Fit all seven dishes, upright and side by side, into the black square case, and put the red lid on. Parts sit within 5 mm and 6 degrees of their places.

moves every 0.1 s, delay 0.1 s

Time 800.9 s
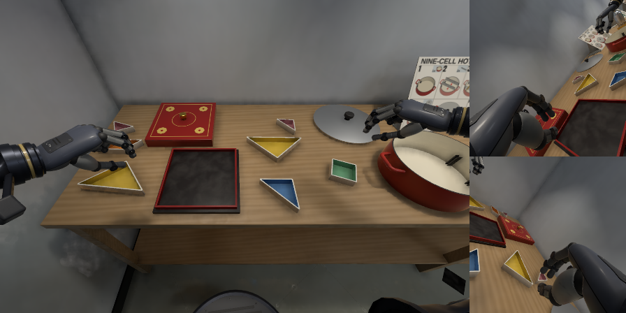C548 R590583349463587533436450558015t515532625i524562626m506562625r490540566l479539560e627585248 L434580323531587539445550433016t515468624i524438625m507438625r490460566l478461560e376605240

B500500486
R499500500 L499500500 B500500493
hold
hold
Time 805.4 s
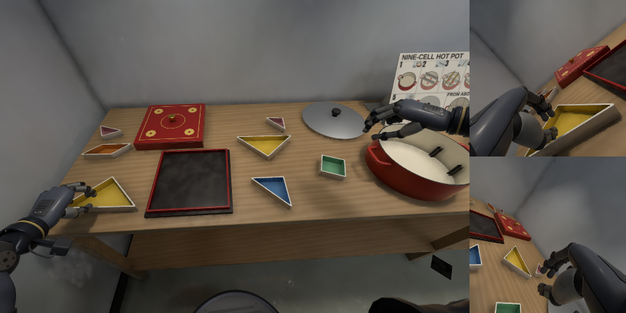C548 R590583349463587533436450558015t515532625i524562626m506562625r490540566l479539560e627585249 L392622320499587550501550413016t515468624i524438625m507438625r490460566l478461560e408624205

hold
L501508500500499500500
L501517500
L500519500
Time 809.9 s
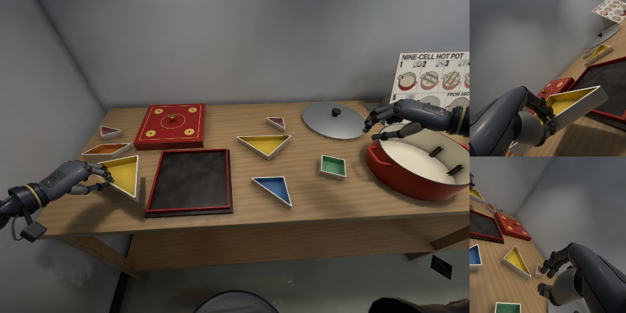C548 R590583349463587533436450558015t515532625i524562626m506562625r490540566l479539560e627585249 L406612330525586544456550425000t515462624i524447625m507447625r490458556l478459551e386614219

L513498512501517500500
L514498512501518500500
L514499511501518500500
L513500511500518500500
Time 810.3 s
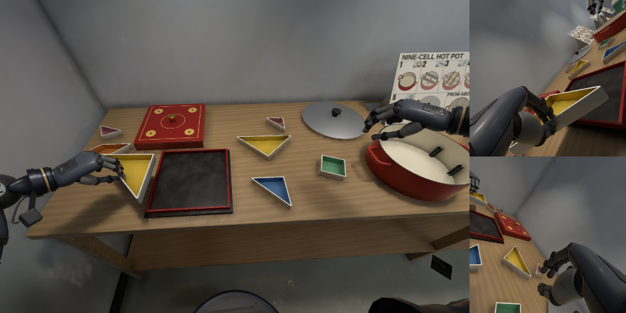C548 R590583349463587533436450558015t515532625i524562626m506562625r490540566l479539560e627585249 L413611335536586536438551440000t515462624i524447625m507447625r490458556l478459551e382611231

L513501511500518500500
L514501512501517499500
L514502512501517499500
L514504512500518500500
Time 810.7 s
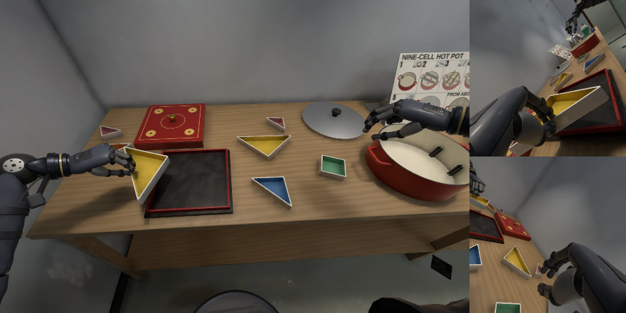C548 R590583349463587533436450558015t515532625i524562626m506562625r490540566l479539560e627585249 L420612341546586524423551462000t515462624i524447625m507447625r490458556l478459551e383609249

L515505512500518500500
L515507513501517500500
L515509513501517500500
L514509511500516500500
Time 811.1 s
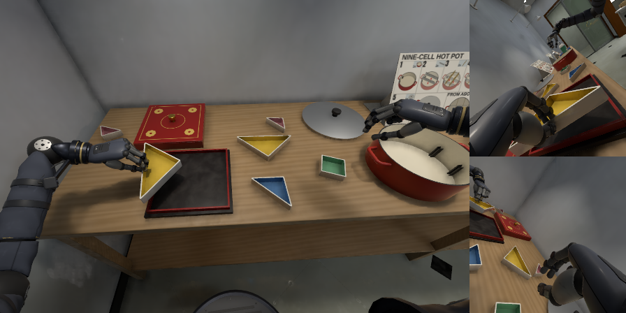C548 R590583349463587533436450558015t515532625i524562626m506562625r490540566l479539560e627585249 L427616346550586511416551485000t515462624i524447625m507447625r490458556l478459551e388606266

L512507509500513500500
L507505506500508500500
L503502502
hold
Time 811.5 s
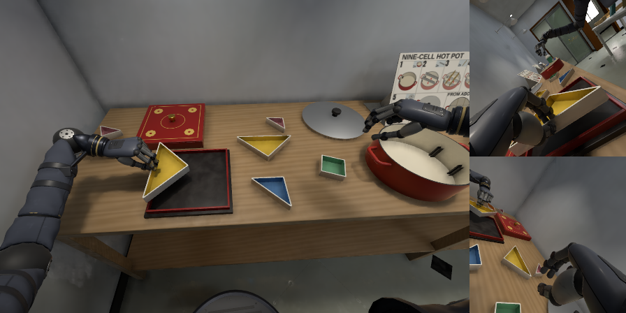C548 R590583349463587533436450558015t515532625i524562626m506562625r490540566l479539560e627585249 L430619348551586504414551496000t515462624i524447625m507447625r490458556l478459551e392604273

hold
L500499500500500499500
hold
hold
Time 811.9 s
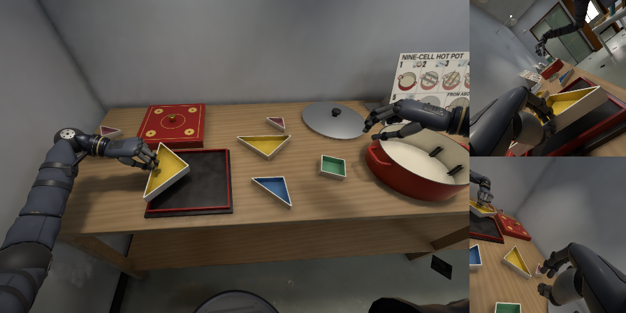C548 R590583349463587533436450558015t515532625i524562626m506562625r490540566l479539560e627585249 L431619348552586504414552496000t515462624i524447625m507447625r490458556l478459551e392604274

L500502499
L501505499500499500500
L501508499
L501509500
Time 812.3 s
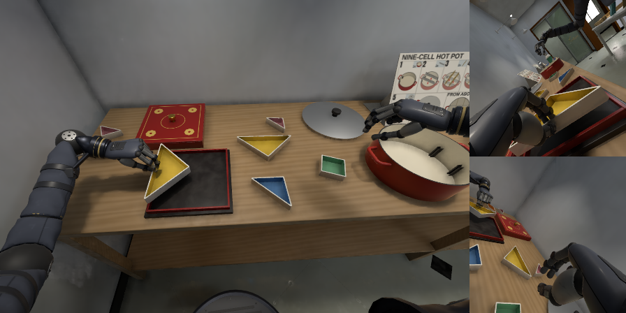C548 R590583349463587533436450558015t515532625i524562626m506562625r490540566l479539560e627585249 L431621348551586504414552496000t515462624i524447625m507447625r490458556l478459551e392605273

L500511500
L500512500
L500511500
L499509499
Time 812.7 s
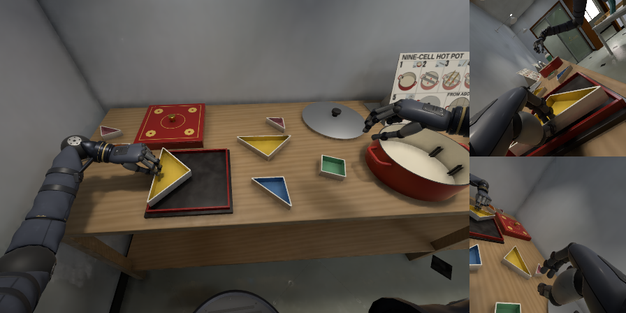C548 R590583349463587533436450558015t515532625i524562626m506562625r490540566l479539560e627585249 L431626348552586504415552496000t515462624i524447625m507447625r490458556l478459551e393606273

L498505499
L497501500
hold
hold
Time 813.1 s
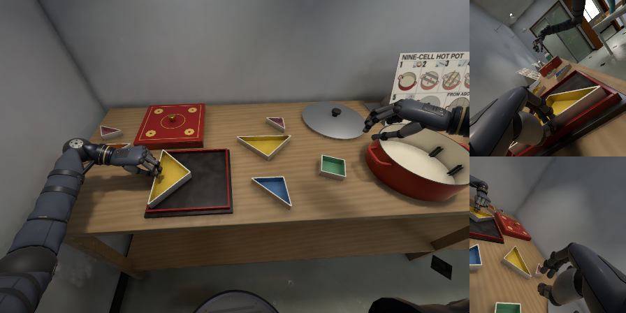C548 R590583349463587533436450558015t515532625i524562626m506562625r490540566l479539560e627585249 L430628348551586504414552496000t515462624i524447625m507447625r490458556l478459551e393607272

hold
L500500499t500491497i499504499m499505497
Lt500501500i500501500m500501500
Lt500502500i500499500m500499500
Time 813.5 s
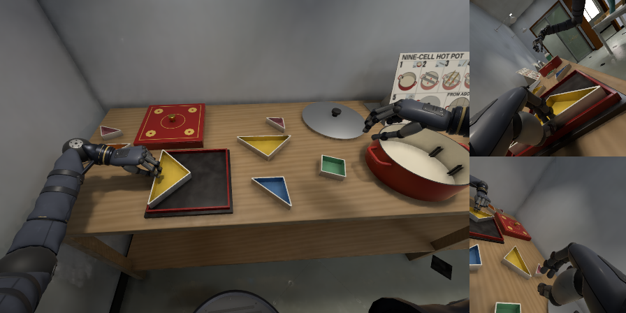C548 R590583349463587533436450558015t515532625i524562626m506562625r490540566l479539560e627585249 L430628348551586504414552496001t515462624i524446625m506446625r490458556l478459551e393607272

Lt500503500i500498499m500498499
L499500500t500504500i500497499m500497499
Lt500504500i500497499m500496499
Lt500505500i500497500m500497500
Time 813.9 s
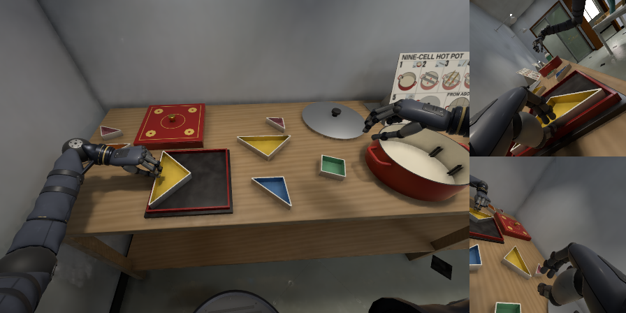C548 R590583349463587533436450558015t515532625i524562626m506562625r490540566l479539560e627585249 L430628348552586504415552496006t515464624i524443624m507443625r490458556l478459551e393607272

hold
R495501502 L499496501t500504501
R488504507 L497488503t500504501
R479508513 L492480506500497500500t500501501m500498501r500501502l500501502
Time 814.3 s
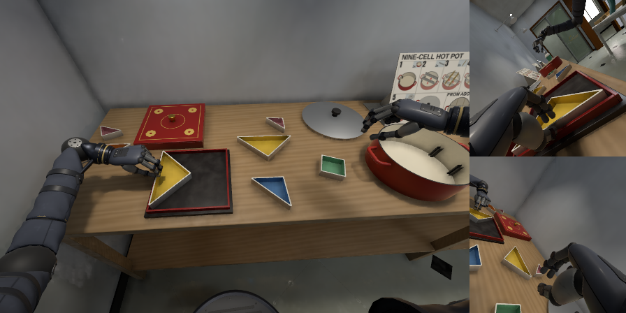C548 R588584351463587533436450558015t515532625i524562626m506562625r490540566l479539560e627584250 L429625349552586504415552496013t515469624i524441624m507441625r490458556l478459551e393606273

R469512519 L487475509500491500500t500499501i500499501r500503503l500501504
R462514522501501501500 L484477513500486501500t500498500r500501506l500501503
R459515525 L481483515500483501500i500499501r500501504l501501505
R458517526 L479488516500482501500r500500503
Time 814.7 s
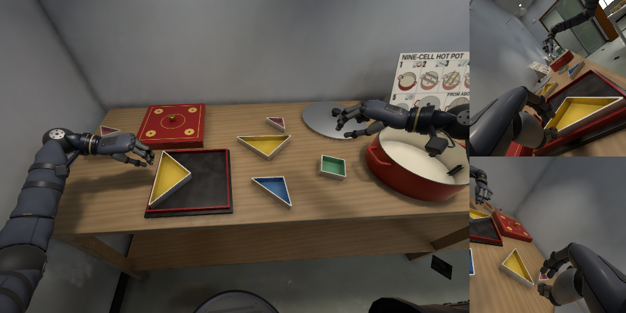C548 R574589359462586534436450558015t515532625i524562626m506562625r490540566l479539560e628582256 L424617354549586512416551482013t515467624i524440625m507439626r490460561l478460555e390604272

R457517527501501501500 L479492516499482501500r500500502l501501503
R457519527 L480494516499482501500r500500502l500500502
R457522526 L481495516500482501500r500500502
R459526524502501501500 L481496515500482501500r500500502l500500501
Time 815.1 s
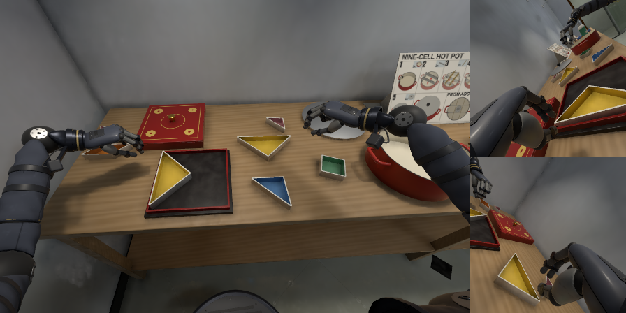C548 R553599372462586534437449558015t515532625i524562626m506562625r490540566l479539560e619590273 L413613362542587525425549456013t515467624i524439626m507439626r490460564l478461559e386603269

R464532522 L481496515500482500500r500500502
R471538517 L482497514500482500500
R480541512 L482498514499482501500
R488538507 L483497515499482501500
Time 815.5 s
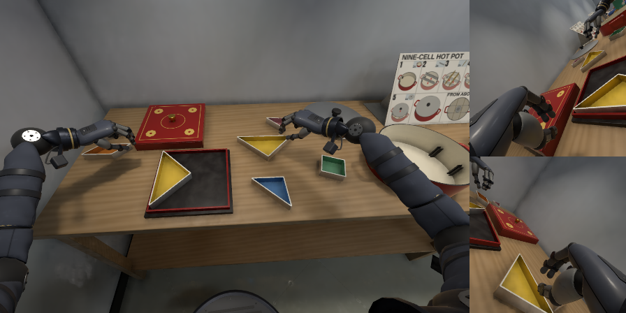C548 R541614380462585535437448558015t515532625i524562626m506562625r490540566l479539560e608600280 L405612369533588535439548437013t515467624i524439626m507439626r490460566l478461560e385603266

R492529504501501501500 L483496515500482501500
R496517502 L483497514499482501500
R498507500 L483497514499482501500
R500501500 L483497515499482501500
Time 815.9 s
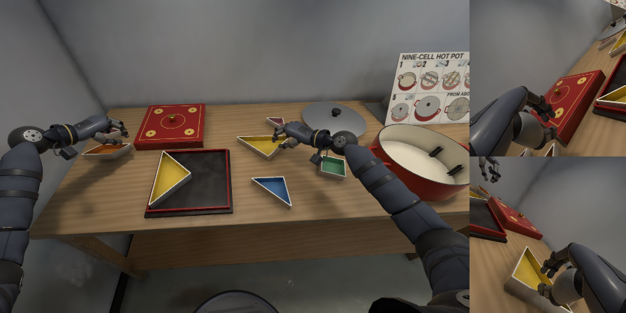C548 R538623381461585536438447558015t515532625i524562626m506562625r490540566l479539560e605604279 L397611376523589540456546423013t515467624i524439626m507439626r490460566l478461560e384603265

L483497515499482501500
L483497515500482501500
L483497515500482500500
L482498516499482500500
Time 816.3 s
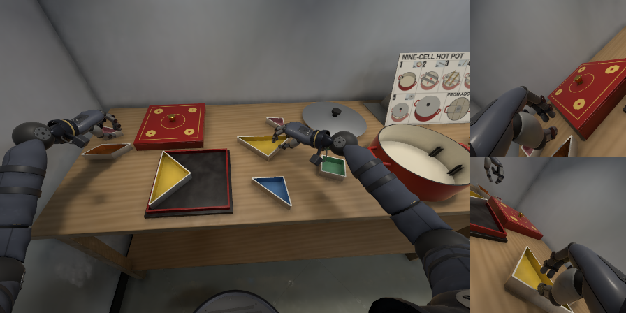C548 R538623381461585536438447558015t515532625i524562626m506562625r490540566l479539560e605604279 L389609383511589544479545413013t515467624i524439626m507439626r490460566l478461560e384602266

L482498516499482501500
L482497517499482501500
L481497517499482500500
L481497517499482500500
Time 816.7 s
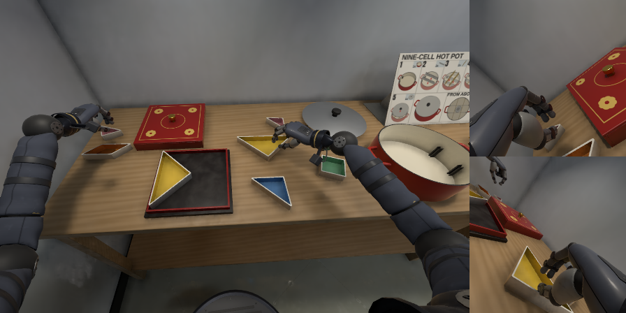C548 R538623381461585536438447558015t515532625i524562626m506562625r490540566l479539560e605604279 L380608390498590543503543410013t515467624i524439626m507439626r490460566l478461560e388602272

L480497518499482500500
L479496519499482500500
L478496519499482500500
L480497518499484500500
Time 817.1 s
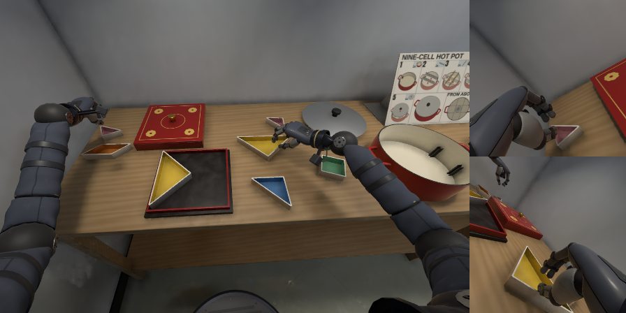C548 R538623381461585536438447558015t515532625i524562626m506562625r490540566l479539560e605604279 L369607399487591540531542415013t515467624i524439626m507439626r490460566l478461560e395597284

L483498516499487500500
L488499511499491501500
hold
L499500500500499500500
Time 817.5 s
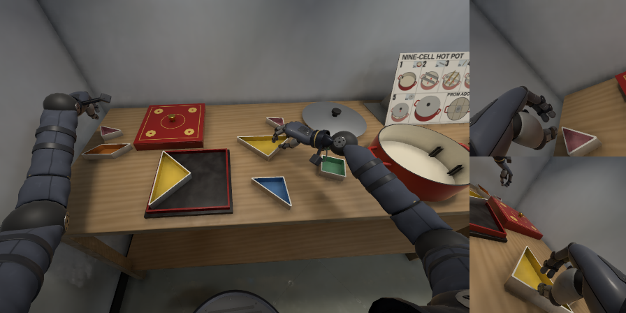C548 R538623381461585536438447558015t515532625i524562626m506562625r490540566l479539560e605604279 L364606404481591536542541419013t515467624i524439626m507439626r490460566l478461560e399592290

hold
hold
R499508500
R499516500
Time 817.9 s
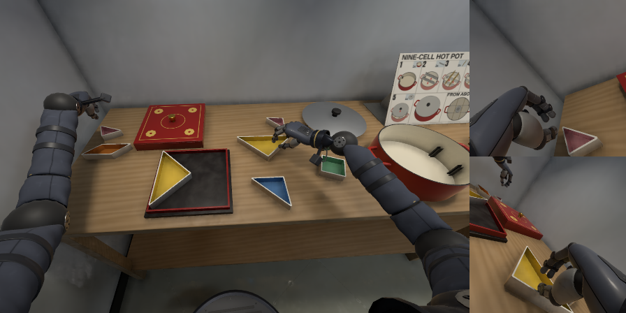C548 R538624381461585536438447558015t515532625i524562626m506562625r490540566l479539560e604605279 L364606404481591536542541419013t515467624i524439626m507439626r490460566l478461560e399592291

R500519500
R500517500
R500514500
R500510500
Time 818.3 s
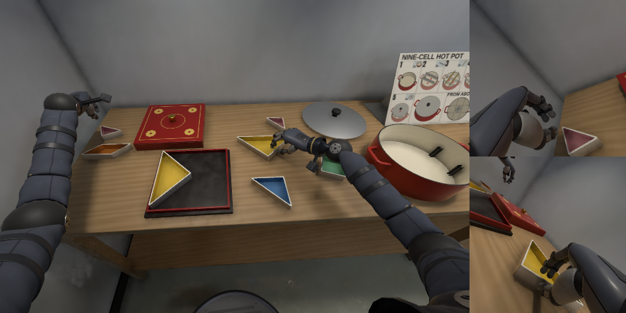C548 R538632381461585536438447558015t515532625i524562626m506562625r490540566l479539560e602608278 L364606404481591536542541419013t515467624i524439626m507439626r490460566l478461560e399592291

hold
R500502500
R500500500
Rt500506500i500494500m500495500
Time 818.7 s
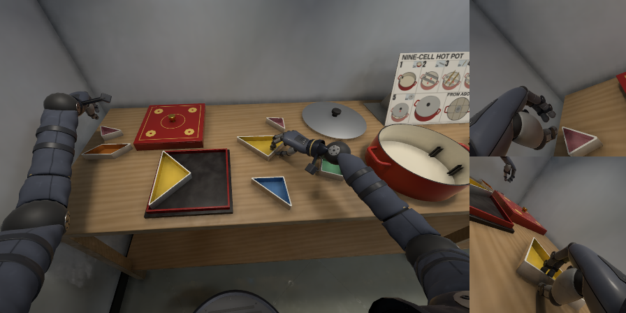C548 R538633382461585536438447558015t515532625i524562626m506562625r490540566l479539560e601608278 L364606404481591536542541419013t515467624i524439626m507439626r490460566l478461560e399592291

hold
Rt500506500i500494500m500495500
Rt500501500i500493500m500495500
Ri500494500m500495500
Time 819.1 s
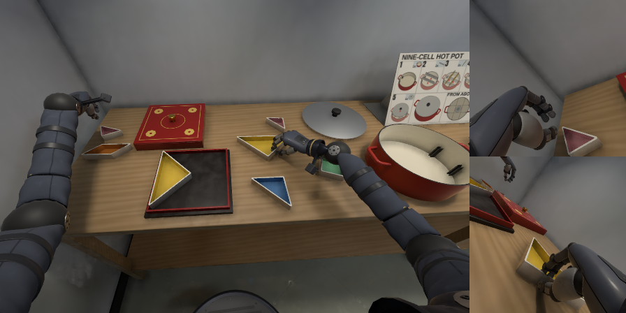C548 R538633382461585536438447558005t515537625i524556626m506557626r490540566l479539560e601608278 L364606404481591536542541419013t515467624i524439626m507439626r490460566l478461560e399592291

Ri499498499m500497500
Rt501512496i498493497m500497498r500500499l500500499
Rt502521493i497490496m500494496r500500497l500500497
Rt503526489i497487495m499491494
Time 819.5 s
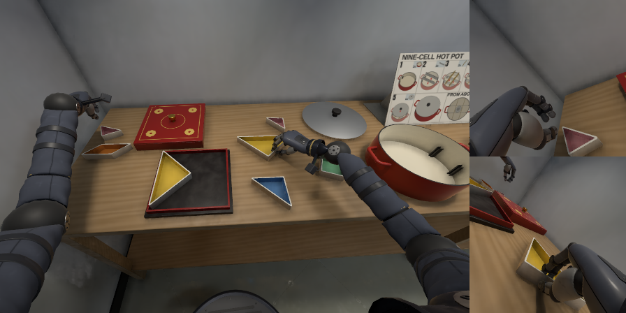C548 R538633382461585536438447558002t515537625i524554626m506554626r490540566l479539559e601608278 L364606404481591536542541419013t515467624i524439626m507439626r490460566l478461560e399592291

Rt502524490r500500497l501500497
R500498500m499490494r500500497
R500495500l501501498
R500489500500500500500r500500497l500500498
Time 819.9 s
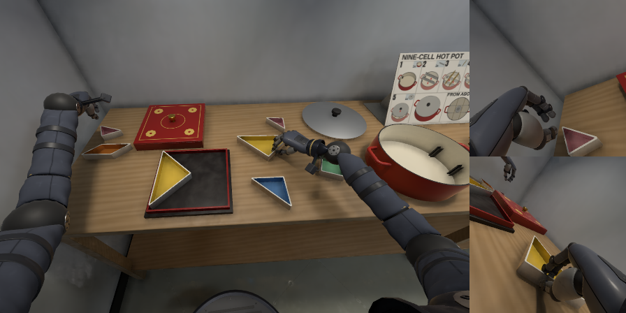C548 R538633381462585536438447558000t515539624i524553626m506554625r491540562l479540556e602608278 L364606404481591536542541419013t515467624i524439626m507439626r490460566l478461560e399592291

R500484500
R500480500r500500497l500500498
R500476499
R500476499
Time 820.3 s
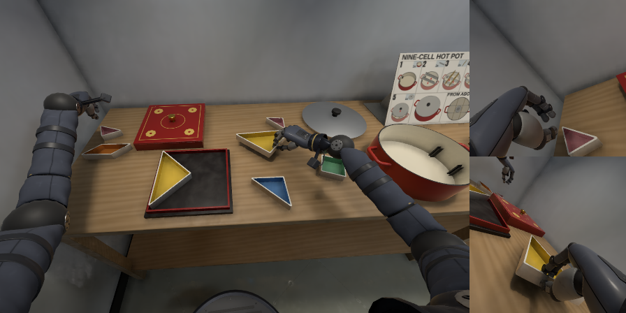C548 R538625381462585536438448559000t515539624i524553626m506554625r491540559l479540553e604605279 L364606404481591536542541419013t515467624i524439626m507439626r490460566l478461560e399592291

R500481500t504523491r499501498l500501498
R500488500
hold
Rt504523490r500502499l500501499
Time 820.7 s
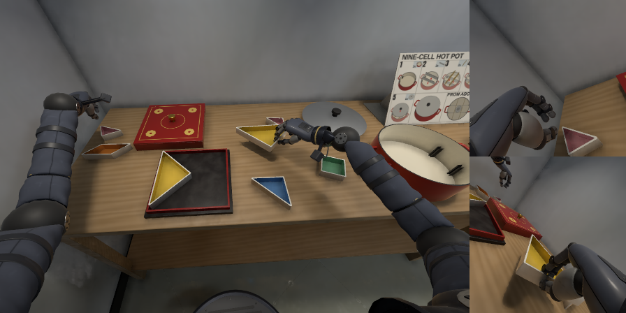C548 R538620381462585536438448559000t515539624i524553626m506554625r490541557l479541551e605603280 L364606404481591536542541419013t515467624i524439626m507439626r490460566l478461560e399592291

hold
hold
R494496498
R487493496
R480490493
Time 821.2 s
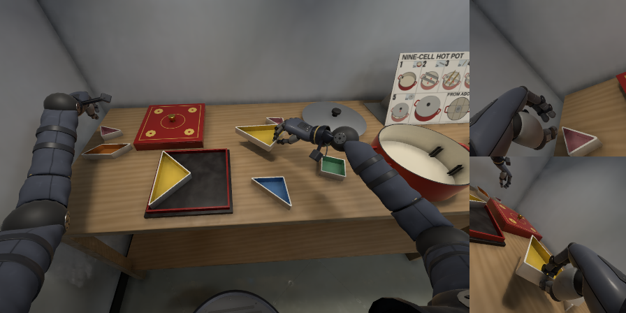C548 R535618381462585536438448559000t515539624i524553626m506555625r490543556l478542551e605603281 L364606404481591536542541419013t515467624i524439626m507439626r490460566l478461560e399592291

R473488491
R466487490
R460489488500501500500
R456491486
